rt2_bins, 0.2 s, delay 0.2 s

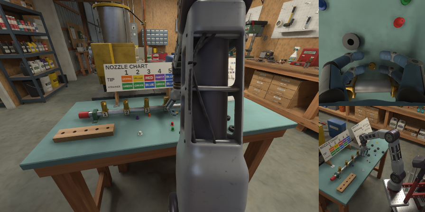R 638 -375 9, -8 5 -100, 59 81 0, 30, tips 18 -23 131, 18 23 130, -18 23 130, -18 -23 130. Base. Head -47 27. Camera 312 123 366, 61 -65 -46, -73 -68 0

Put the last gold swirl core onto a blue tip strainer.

0 128 128 128 128 128 128 195 128 128 128 128 128 128 128 128 128 128 128 128 128 128 128 128 128
